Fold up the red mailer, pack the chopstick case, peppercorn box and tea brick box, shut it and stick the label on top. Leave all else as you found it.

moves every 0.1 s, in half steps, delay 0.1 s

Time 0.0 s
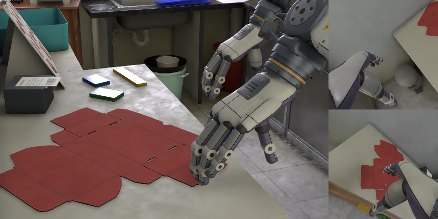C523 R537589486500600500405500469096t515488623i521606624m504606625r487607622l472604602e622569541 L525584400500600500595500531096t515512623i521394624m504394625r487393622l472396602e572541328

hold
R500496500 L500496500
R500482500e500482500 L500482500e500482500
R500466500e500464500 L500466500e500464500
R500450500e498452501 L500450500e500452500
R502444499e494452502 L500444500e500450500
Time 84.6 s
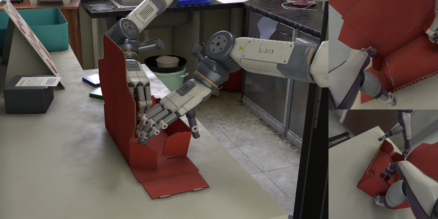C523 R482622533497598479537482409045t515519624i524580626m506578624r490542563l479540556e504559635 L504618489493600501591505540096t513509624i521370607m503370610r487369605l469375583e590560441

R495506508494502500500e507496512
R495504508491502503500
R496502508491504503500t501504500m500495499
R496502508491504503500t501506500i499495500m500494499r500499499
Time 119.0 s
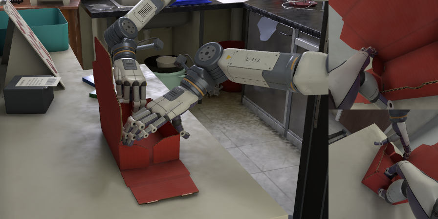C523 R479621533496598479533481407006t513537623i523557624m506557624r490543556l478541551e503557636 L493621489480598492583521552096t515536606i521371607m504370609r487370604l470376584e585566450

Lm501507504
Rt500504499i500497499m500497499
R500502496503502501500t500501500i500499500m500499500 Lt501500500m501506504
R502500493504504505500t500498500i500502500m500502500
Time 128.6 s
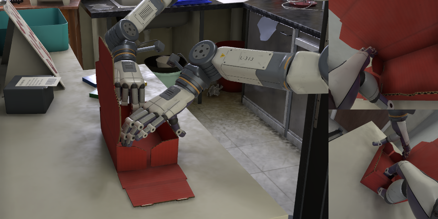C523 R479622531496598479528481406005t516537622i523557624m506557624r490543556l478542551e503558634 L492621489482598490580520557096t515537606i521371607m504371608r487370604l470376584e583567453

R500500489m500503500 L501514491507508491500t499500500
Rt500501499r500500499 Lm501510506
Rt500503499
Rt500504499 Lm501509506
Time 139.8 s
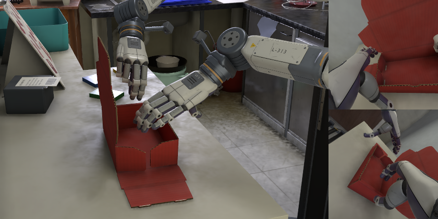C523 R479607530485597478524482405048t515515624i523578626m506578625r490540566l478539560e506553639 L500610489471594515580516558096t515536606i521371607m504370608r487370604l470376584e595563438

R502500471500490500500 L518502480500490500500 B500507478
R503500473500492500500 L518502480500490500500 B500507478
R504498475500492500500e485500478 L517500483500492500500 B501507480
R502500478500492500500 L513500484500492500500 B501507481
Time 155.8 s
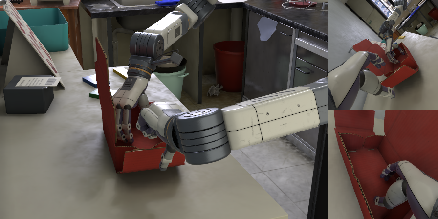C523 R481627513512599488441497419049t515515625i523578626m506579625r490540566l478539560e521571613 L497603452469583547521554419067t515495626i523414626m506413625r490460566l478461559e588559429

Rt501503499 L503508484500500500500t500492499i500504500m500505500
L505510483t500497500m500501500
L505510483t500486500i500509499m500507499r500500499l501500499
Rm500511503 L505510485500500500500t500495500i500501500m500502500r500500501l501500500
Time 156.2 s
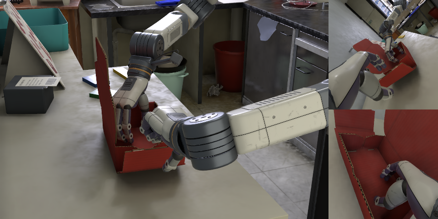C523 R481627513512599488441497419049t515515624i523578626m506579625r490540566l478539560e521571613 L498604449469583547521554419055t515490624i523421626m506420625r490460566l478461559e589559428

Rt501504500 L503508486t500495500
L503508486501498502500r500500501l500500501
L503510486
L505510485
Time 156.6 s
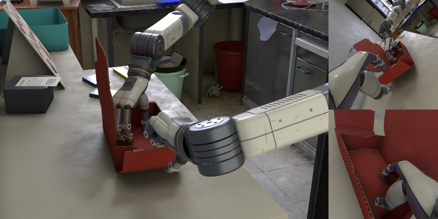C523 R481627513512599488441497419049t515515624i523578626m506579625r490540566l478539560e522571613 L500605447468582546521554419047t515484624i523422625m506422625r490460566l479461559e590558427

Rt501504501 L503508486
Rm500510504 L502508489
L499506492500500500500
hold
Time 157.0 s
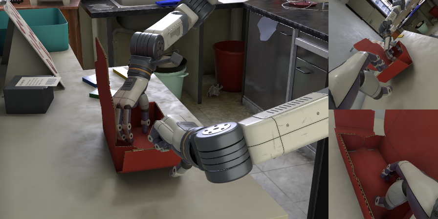C523 R481627513512599488441497419049t515515624i523578626m506579625r490540566l478539560e521571613 L502606445467582546521554419047t515484624i523422626m506422625r490460566l479461560e591558427

Rt501504500
Rm499510503
L496508500
Rt501505500 L494532502504500500500
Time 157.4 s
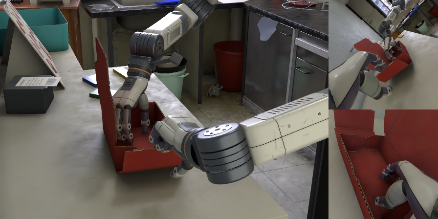C523 R481627513512599488441497419049t515515625i523578626m506579625r490540566l478539560e521571613 L502606444467582546521554419047t515484624i523422626m506422625r490460566l479461560e591558427

L493558511507500502500
Rm500509503 L485540535511500502500
L478504561511500502500
L476480579511500502500e509516512
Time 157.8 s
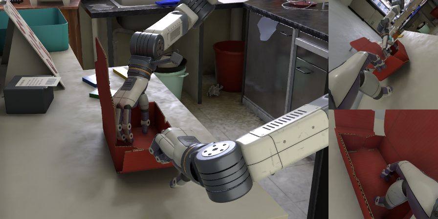C523 R481627513512599488441497419049t515515625i523578626m506579625r490540566l478539560e521571613 L502613446466580549521557421047t515484624i523422626m506422625r490460566l479461560e589562431

L476482584513500501500e507516514
Rt501505499 L476494579513500501500m501499501
L476506573511500502500m500499500
L478518561
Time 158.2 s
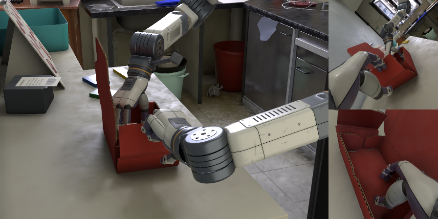C523 R481627513512599488441498419049t515515625i523578626m506579625r490540566l478539560e521571613 L497609464464574557519565427048t515484624i523422625m506422625r490460566l479461560e589566434

L478526551500500500500i501499500
R504534505 L484528542485500495500
L486528542471500491500
Rt501504500m500509503 L489524538457500488500i500502500
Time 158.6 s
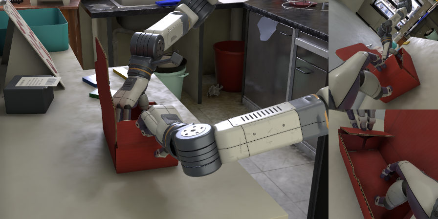C523 R481627513511599488441497419048t515516624i523578626m506579625r490540566l478539560e522571613 L494612475465575556519565426049t515484624i524420625m506421625r490460566l479461560e588569439

L489524534448500487500e491472469
L490520525445500489500e481464466
L491520516446500488500i500502500
Rt500503500m500508503 L492520514446500486500
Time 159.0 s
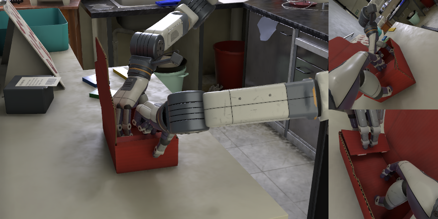C523 R481627513511599488441497419047t516516624i523578626m506579625r490540566l478539560e521571613 L493617482472592528523535409049t515484624i524421625m506421625r490460566l479461560e586565434

L492520512448500485500
Rt500502501 L491514505463500492500
L494508500
L497504497497500499500t499500500
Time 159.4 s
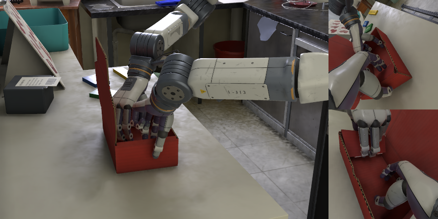C523 R481627513512599488441497419047t516516624i523578626m506579625r490540566l478539560e522571613 L492620483480598496525502403049t516485624i524422625m506421625r490460566l479461560e579560432

hold
Rt500501500
Rm500508503 Li499501500
L495506498t500495500m500505500
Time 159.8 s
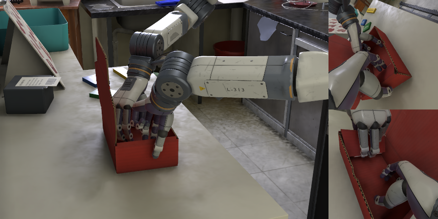C523 R481627513512599489441498419047t515516625i523578626m506579625r490540566l478539560e521571613 L492620483480598495525500403049t515485624i524422625m506421625r490460566l479461560e579560432

L496508495500500500500t500499500
Rt499501500 L495508493501500502500
L497508492503500503500t500497500m500501500
Rt499500500 L497508492t501491499i500503500m500502500r500500498l500500499
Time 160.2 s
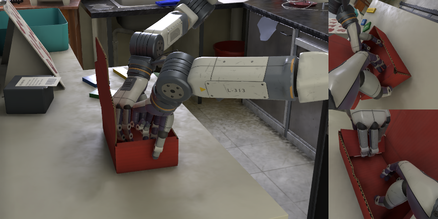C523 R481627513512599488441498419047t515516625i523578626m506579625r490540566l478539560e521571613 L492620482479598495525501403046t515484625i523423625m506425625r490460566l479461560e579560432

L497508492503500501500i500504500l500500498
L497508492503500501500t501491499i500506500m500505499r500500497l500500497
L497508492503500503500t501491499i500507499m500507498
L497508492t501490499i500508499m500507498r500499498l501499498
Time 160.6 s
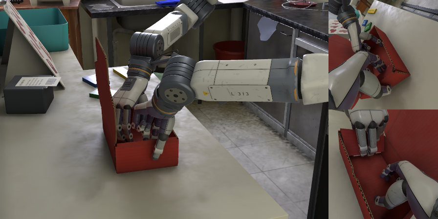C523 R481627513512599488441497419048t515516624i523578626m506578625r490540566l478539560e521571613 L492621482478597497525503403042t515480624i523423626m506425626r490460565l478461558e581560431

Rt499500500 L497508492501500502500t501490498i500508498m500507498r500499498
L496508495503500501500t501489498i500507499m500506499
L496508495503500503500t501489498i499507499m500506499r500500498l500500499
L498508494t501489497i499506499
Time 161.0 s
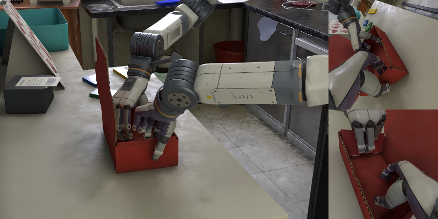C523 R481627513512599488441497419048t515516624i523578626m506578625r490540566l478539560e521571613 L493621480476597498525504403026t515473623i523431624m506433623r490459562l479460556e582560431

Rt499500500 L498508494503500501500t501488497i499506499m500505499l500500499
L496508495503500501500t501488497i500507499m500506499
L496508495t501488497i500508498m500507498r500499499l500500499
Lt502486497i499509498m500508498
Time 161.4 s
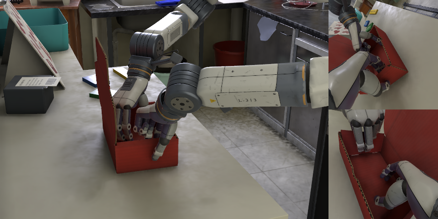C523 R481627513512599488441497419048t515516624i523578626m506578625r490540566l478539560e521571613 L493622480474596500525507403020t515469623i523434625m506435624r490459561l479460555e583560431

Lt502485496i499510497m499509497
Rt499499500 L496508495t502484495i499511497m499510496r499500499
Lt502483495i499511497m499511496l500499499
L496508495t503482494i499512497m500512496r500500499
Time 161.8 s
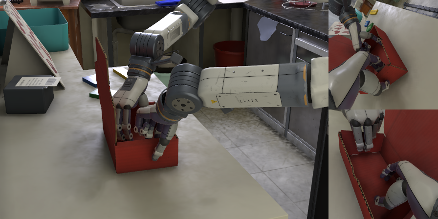C523 R481627513512599488441497419048t515516624i523578626m506578625r490540566l478539560e521571613 L493622479473596500525507403017t515468623i523435625m506436624r490458560l478460554e584560431

L496508495t503481493i498512496m500512495
L496508495497500499500t503479493i498513496m500513495r500499499
Rt498499501 L497510497492500495500t503478492i498514495m499514494l501500499
L495510498486500492500
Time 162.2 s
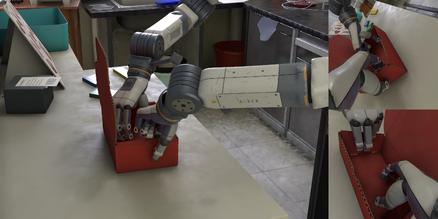C523 R481627513512599488441497419048t515515624i523578626m506578625r490540566l478539560e521571613 L493622479473596500525506403015t515466623i523436625m506437625r490458559l478459553e584560431

L494510500482500492500t504478492i498515495m499515493r500500499
L494510500482500492500t504477491m500515493
L494510500482500492500t504475490i498515495m500515493r500500499
L494510500481500490500
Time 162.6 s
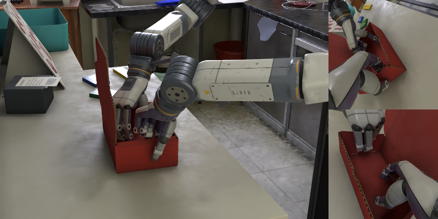C523 R481627513512599488441498419048t515516625i523578626m506578625r490540566l478539560e521571613 L493622479478597489525495403012t515466623i523438624m506439624r490458558l479459553e580559431

L494512500481500490500t504473489i499514495m499515493r500499499l500499499
L494512500482500492500t504471487i499516494m499516492
Rt498498500 L496512500482500492500
L496512500482500492500
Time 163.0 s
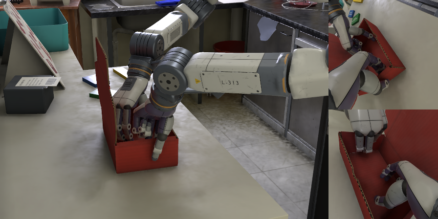C523 R481627513512599488441498419048t515516625i523578626m506579625r490540566l478539560e521571613 L493623479483596478524482405010t515465623i523440624m506441624r490457557l478458552e576559432

L496512500487500494500
L495510498499500496500
Rt498498500m501509504 L496508495520500497500t504470486i497513495m499514493r500500499l500500499
L497508491537500497500
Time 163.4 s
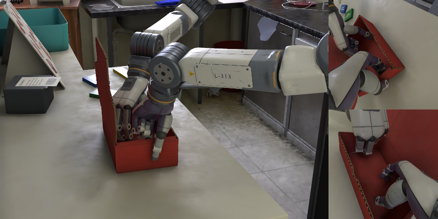C523 R481627513512599488441497419048t515516625i523578626m506578625r490540566l478539560e521571613 L493623479486595471524475406009t515465623i524442624m506442623r490457557l478458552e573558433

Rt498497500m501509503 L496508489544498499500
L496506489547498500500
Rm501510503 L495506491547498500500
Rt498498500 L495506491541500502500t505474488i498514493m500515492
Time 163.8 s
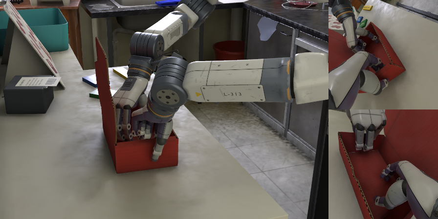C523 R481627513512599488441497419048t515515624i523578626m506578625r490540566l478539560e521571613 L493623478486599497524501403007t514463622i523441624m505442624r490457556l478458551e578560432

L494508496524500502500
Rm501510503
hold
L493508498503498497500
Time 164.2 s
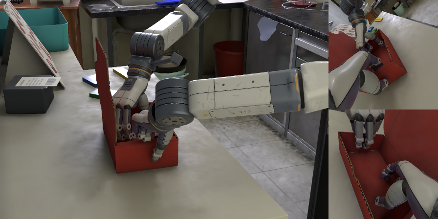C523 R481627513512599488441497419048t515516624i523578626m506578625r490540566l478539560e521571613 L493622478484598515524518405006t514463622i523442623m504442624r490456557l478458551e580562433

hold
hold
L495508498503498501500
Rt498497500 L495506498504498505500
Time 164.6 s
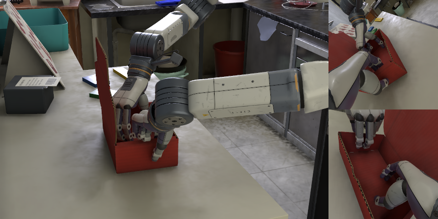C523 R481627513512599488441497419048t515516624i523578626m507578625r490540566l478539560e522571613 L493622478485598515524518405006t514463622i523442623m504442624r490456556l478458551e580562433

L497504497505498509500
Rm500510503 L497500497505496509500
L497498499506496511500
Rm500511503 L497496499506498511500
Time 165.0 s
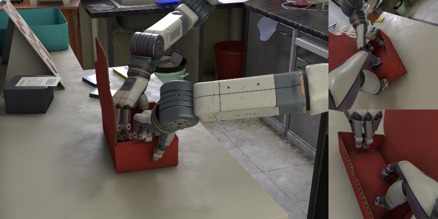C523 R481627513512599488441497419048t515515624i523578626m507578625r490540566l478539560e522571613 L493622478480597516524521405006t514463622i523442623m504442624r490457556l478458551e583563433

L496496500505498507500
Li498513495m501516491
Rt497498501
hold
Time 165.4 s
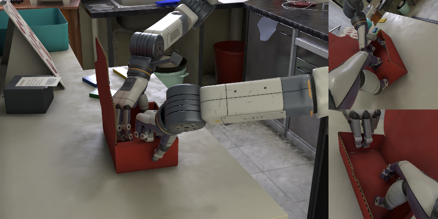C523 R481627513512599488441497419048t515515624i523578626m506578625r490540566l478539560e521571613 L493622478475595517524524406006t515463622i523442623m505442624r490457556l478458551e585563433

Rm500512503
L496500500499500496500
L494504500493502488500
Rm501512503 L494508502489504483500
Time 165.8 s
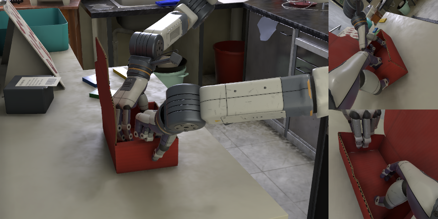C523 R481627512512599489441498419048t515515625i523578626m506578625r490540566l478539560e521571613 L493622478475595517524523406006t515463622i523442624m507442624r490457556l478458551e585563433

Rt498497500 L494510502488502485500e473486497
L496512501490500491500
L496514501491500493500
L496516501491500493500
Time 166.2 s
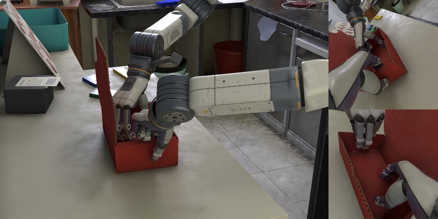C523 R481627513512599489441498419048t515516625i523578626m506578625r490540566l478539560e521571613 L493622478484598511525514404005t515463622i523443624m507443623r490457556l478458551e580561432

Rt498497500 L496518501491500493500
L496518501492500495500
Rt498496500
hold
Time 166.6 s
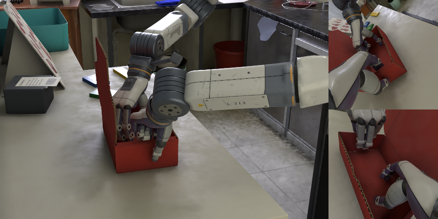C523 R481627513512599489441498419048t515516624i523578626m506579625r490540566l478539560e521571613 L493622478487599505525508404005t515463622i523444623m507444623r490457556l478458551e578560432

Rt498496500
hold
Lt503475489i499510496m498512493
Rt498496500 L497522497504500499500t502480492i499507497m498510495
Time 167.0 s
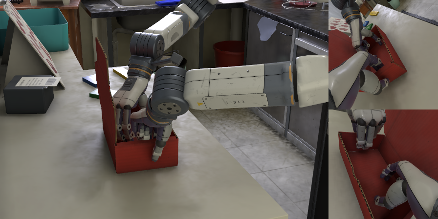C523 R481627513512599488441497419048t515516624i523578626m506579625r490540566l478539560e521571613 L493622478487599504525507403005t515463622i523444623m507444623r490457556l478458551e578560432

L500526496510500498500t502483494i499505498m499508496
L500532496510500498500t501485495i499504498m500507496
Rt498495500 L500536496506500498500t501487496i499503499m500506497
L502542495503500497500t502485495m500503499
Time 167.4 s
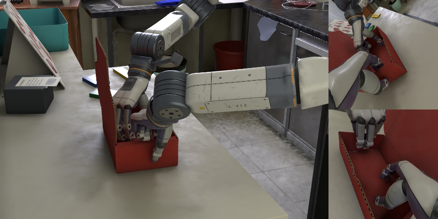C523 R481627513512599488441497419048t515516624i523578626m506579625r490540566l478539560e522571613 L493623478486599509525512404006t515464623i523444623m506444622r490456556l478458551e578560433

L504546494503500497500t502485495i500502500
Rt498494501m501510504 L504548494t502485495
Rt498493501m501509504 Lt501486495
Li500501499
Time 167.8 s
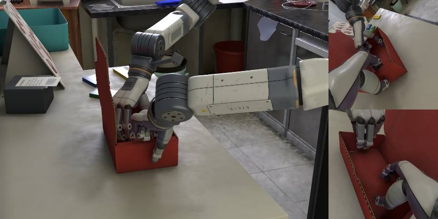C523 R482627513511599488441497419047t515517624i523578626m506580625r490540566l478539560e522571613 L493623479484598510524514404006t515465623i523444623m506444622r490456556l478458550e579561433

Lt501486496m500501500
Rt498493500m501509503
hold
Rt498493500m501509503
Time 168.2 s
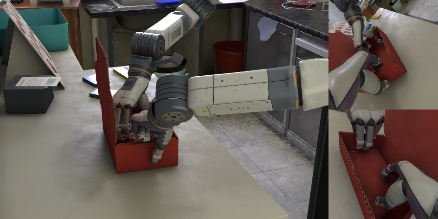C523 R481627513511599488441497419048t515516624i523578626m506579626r490540566l478539560e522571613 L493623479483598509524513404006t515466623i523445623m506445623r490456556l478458550e579561433

Lt502483494i499501500m499503499
Rm501508503 Lt503473488i499507498m499507496l500500501
Lt504469485i498509497m499509495
Lt504467484i498510496m499511495
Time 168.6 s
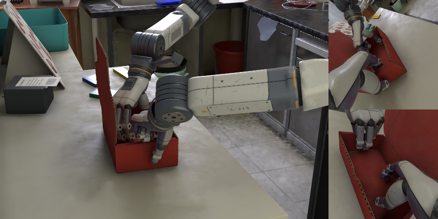C523 R481627513511599488441497419049t515515624i523578626m506579626r490540566l478539560e522571613 L493623479483598509524513404005t515466623i522445623m506445622r490456556l478458551e579561433

hold
L504544494l501500500
Rm501508502
Rt499495501
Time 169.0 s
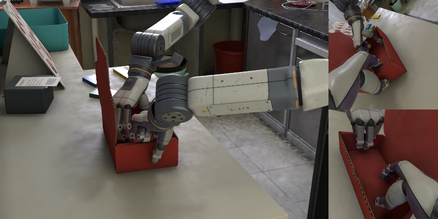C523 R481627513511599488441497419049t515515624i523578626m506579626r490540566l478539560e522571613 L493623479484598509523513404004t515465623i522446623m504446623r490456556l478458551e579561433

hold
Rm501507502
L504540494t502481493i500505498m501506497
L502534495t500498500i500501500m500501500r500500501
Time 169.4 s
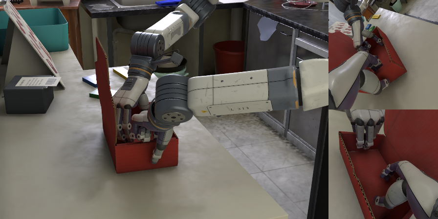C523 R481627513512599488441497419049t515515625i523578626m506580626r490540566l478539560e521571613 L493623479484598510523513404004t515465623i521446623m504446623r490456556l478458551e579561433

Rm501506502 L502526495504498494500t500502500i500498500m500498500
Rt499495500 L503520497t500504500i500496500m499496500
L501512497t500503499i500495500m499495500
L501506497503500497500i500497500
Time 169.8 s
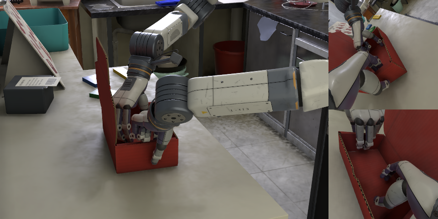C523 R481627513512599489441498419049t515514625i523578626m507579625r490540566l478539560e521571613 L493623479484598510524514404008t515468624i522445623m504445623r490456556l478458551e579561433

Rm500507503 L499500498i499500500m500498500
Rt499497500m500505502 L497494499i500501500
Rt500504500i500497500m500499501r500500499l500500499 L496490500t500501501i501498501m501498501r500501502l500502502
Rt500509499i500496499m500497500r500500497l501500497 Li502496502m501496502r500503504l500501503
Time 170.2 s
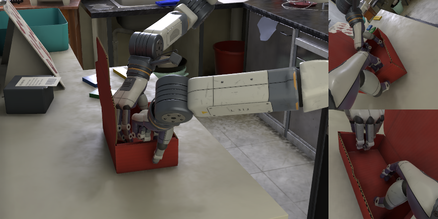C523 R481627513512599489441498419050t515513625i523578626m507578625r490540566l478539560e521571613 L493623479485598512524515404014t515470623i521442623m504440623r490456557l478458551e580561433

Lt500501501i501495502m502496502r500502504l501503504
Rt500508499r500500497 Li501496501m502496501r500502506l501501505
Rt500506499i500501500m499497500r500500497l501500497 Li501497501
R507528506t500505500m499498501r500500498l500500498 Lt500505500i501494500m500494500r500502503l500500503
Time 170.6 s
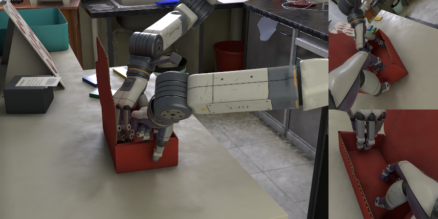C523 R481627513513599489441499419048t515514624i523574625m507578624r490540563l479539557e521570613 L493621479485598512524515404020t515471624i523437625m506436625r490458562l479461556e580561433

R507492506t500502500i500505501m500501501r500500499l500500499 L498496494499498503500t500512500i500487500m500488500r500500502l500500502
R507448506t500493501i500512501m500509502r500500502l500500502 L498484490497498503500i500488500r500500501
R504406505t500484501i500517501m500514501r500501504 L500450489499498509500m500492500r500500501l500500501
R503388508t500485500i500514500m500514500r500500504 L504418494502494512500
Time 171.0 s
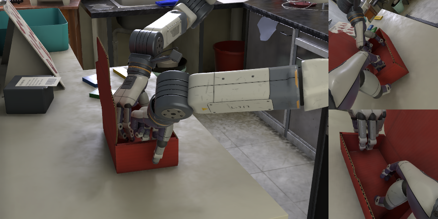C523 R482624513514599490441500419051t515515624i523580626m506580625r490540562l479539556e521570614 L493620478484598511525515404040t514480624i524426625m506426625r490459566l479461559e581560431

R499414537500498500500r500500502l500500502 L508422486507476506500e539468462
R492448569501496502500r500500502 L505448475513456495500
R486476599503496501500l500500502 L506474466518444485500
R485486610503496503500e510462596 L506484464519438482500
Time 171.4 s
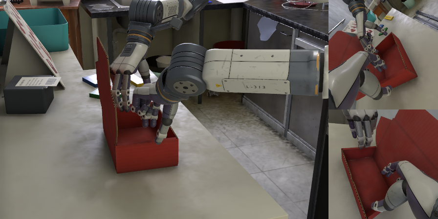C523 R481606520513599490442499418079t515500624i524594626m506594625r490540565l479539558e517565622 L494606475479597512539519410046t514483624i524423625m506422625r490460566l478461559e588555425

R484490613503496503500 L508486463519438482500
R484490613503494503500 L509486460519436482500
R477492611503494503500 L508486459520436480500
R469496607504494505500 L506486459520436480500
